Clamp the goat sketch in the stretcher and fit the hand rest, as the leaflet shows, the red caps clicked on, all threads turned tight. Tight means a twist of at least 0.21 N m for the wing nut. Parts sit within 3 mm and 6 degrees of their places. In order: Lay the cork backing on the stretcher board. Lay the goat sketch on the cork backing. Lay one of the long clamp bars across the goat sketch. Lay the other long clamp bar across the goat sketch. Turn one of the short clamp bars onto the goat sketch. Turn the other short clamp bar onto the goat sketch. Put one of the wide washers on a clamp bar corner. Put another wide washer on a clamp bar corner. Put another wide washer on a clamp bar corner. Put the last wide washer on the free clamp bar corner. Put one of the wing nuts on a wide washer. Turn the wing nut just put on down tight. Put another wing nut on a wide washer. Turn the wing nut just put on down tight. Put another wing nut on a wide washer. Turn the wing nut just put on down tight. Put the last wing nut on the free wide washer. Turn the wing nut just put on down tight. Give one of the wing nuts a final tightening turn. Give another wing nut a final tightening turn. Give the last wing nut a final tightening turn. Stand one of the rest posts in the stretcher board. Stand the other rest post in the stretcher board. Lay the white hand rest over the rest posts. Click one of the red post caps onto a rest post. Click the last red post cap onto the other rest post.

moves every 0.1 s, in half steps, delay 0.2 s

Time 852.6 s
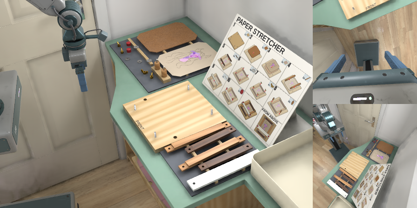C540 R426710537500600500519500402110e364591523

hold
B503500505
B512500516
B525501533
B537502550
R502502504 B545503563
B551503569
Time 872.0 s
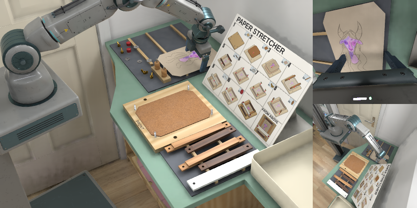C540 R522758625486595527544531416108e465654574

R491510519486500493500
R493508516486500493500
R497506508
hold
hold
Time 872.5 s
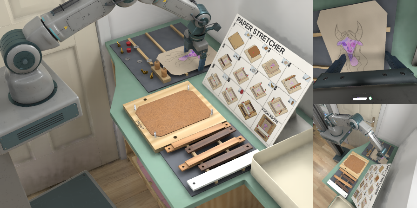C540 R520760629491598517545520413108e462654581

R500498498500500498460
R500498500500500498460
R500498500500500500460
hold
hold
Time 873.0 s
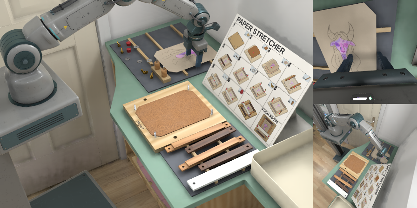C540 R520761629492598517546519413068e461654582

hold
R498502502
R495504510502500500500
R489504521504500502500
R482502535506500504500
R475498550508500505500
R466496566512500507500
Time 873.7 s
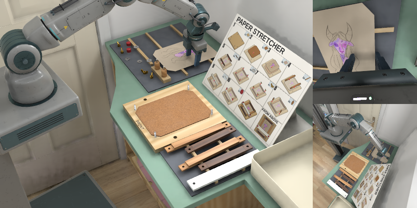C540 R519761631491598518545520413057e461654583

R461496575514498507500
R459496579516498507500
R457496583516500507500
R457494583517500509500
R457494581517500509500
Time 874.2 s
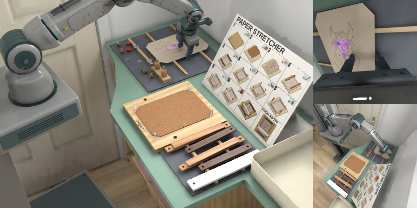C540 R510760647485595528545532416057e460656586

R461494579515500509500
R463496575514500507500
R466498564512500505500
R473498550508500503500
R480498537
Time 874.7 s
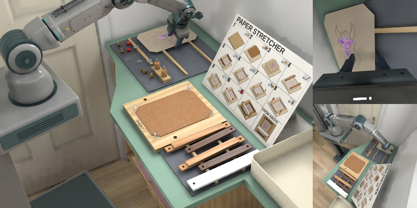C540 R500759668478589541542546422057e459661591

R486498531504500502500
R493496516510500505500
R500494502517500509500
R506494494521500511500
R502494494523500511500
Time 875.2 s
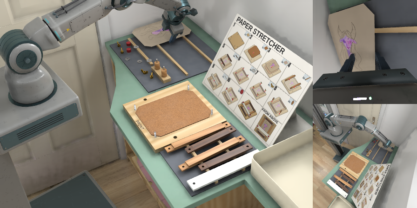C540 R494759678475585546540552425057e458664594

R502496496523500511500
R502494498521500511500
R498498502512500507500
R495498508
R493500512
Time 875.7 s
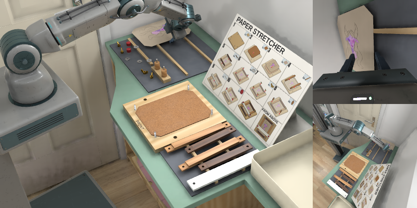C540 R495757676468572561534569436057e464668585

R495500510
R496500506
hold
hold
hold
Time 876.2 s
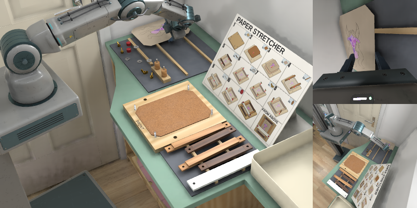C540 R494757678467571562533571437057e464669585

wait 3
R502500498
hold
R502500498
hold
hold
R496500506
R493500512502500502500
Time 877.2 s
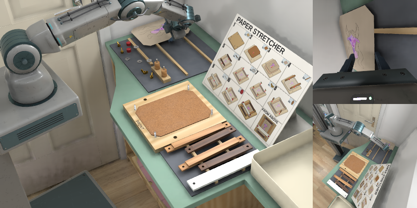C540 R494757678467571562533570437057e464669585

R493496512510500505500
R495492508519500511500
R498490504525500514500
R500490502527500514500
R498488504529500514500
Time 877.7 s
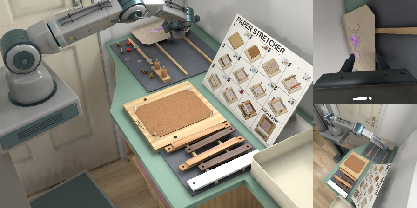C540 R493756681465565567531576442057e465672584

R498488504529500514500
R496488504529500514500
R498490502527500514500
R500492500517500509500
hold
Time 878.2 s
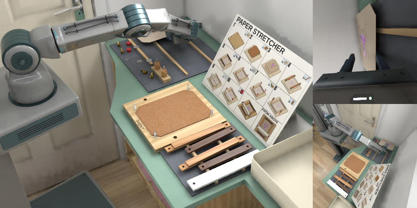C540 R492754682457542580520591463057e469683576

hold
hold
R500500500500500500460
R500500500500500500460
R500500500500500500460
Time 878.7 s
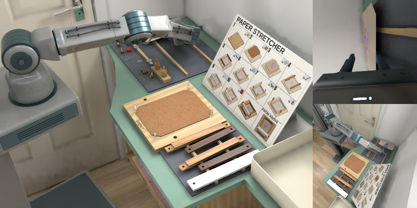C540 R492752682456534583516594470057e470687575

R500500500500500500484
hold
hold
R500494498
R502470496496500498500
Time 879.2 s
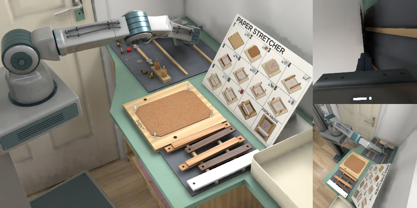C540 R492753682456534583516594470000e470687575

R504442494490500495500
R505420492485500491500
R505412490483500491500
R505410486483500491500
R501408482484498493500
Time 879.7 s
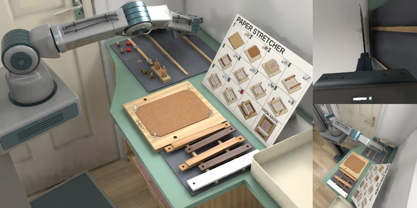C540 R493742681457541581519591464000e470675573

R496410462486498493500
R488418441486500493500
R480442409490500495500
R469464390494500496500
R462486378
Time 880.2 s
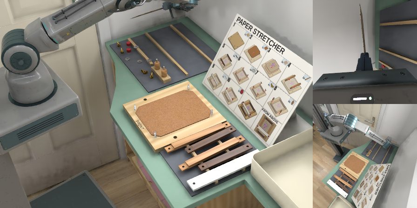C540 R493720673461555574526584452000e465648568

R458494374
R458500372
R460500372
R467502370
R475502367
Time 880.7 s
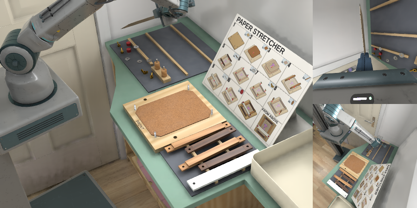C540 R484715642462558573527582449000e459630545

R487500367
R497500366
R509500367
R522500368
R534500370
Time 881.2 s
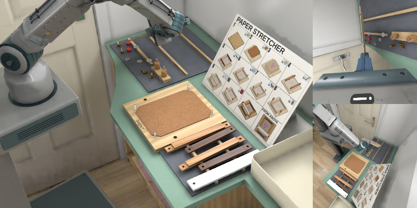C540 R479715608462558573527582449000e450621524

R542502371
R548502373
R550502376
R550508376
R550520378
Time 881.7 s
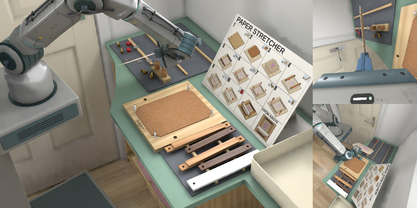C540 R487715575462557572527582449000e447623511

R551540386500500502500
R548554399
R537554423
R527542448
R514524475
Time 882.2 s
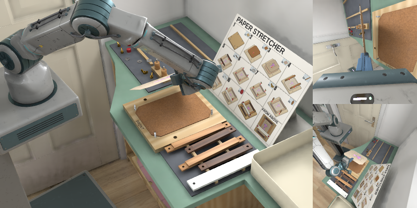C540 R501722544461557573526582450000e452636500

hold
hold
hold
R500500500
hold
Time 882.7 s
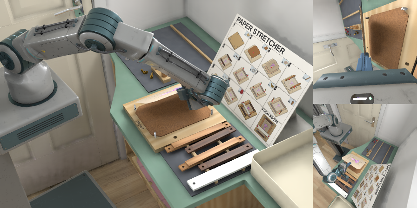C540 R504728537461557573527582450000e455643498

R498512502
R494534506498500500500
R493546509
R493540509
R496526506
R498512502
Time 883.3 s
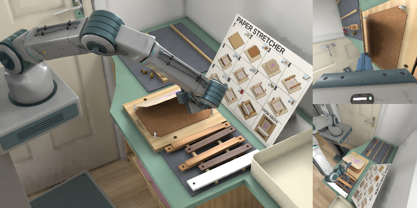C540 R503733538461558572526582449000e456646498

R500504500500500500540
R500500498500500500540
R500500498500500500540
R500498500500500500512
hold
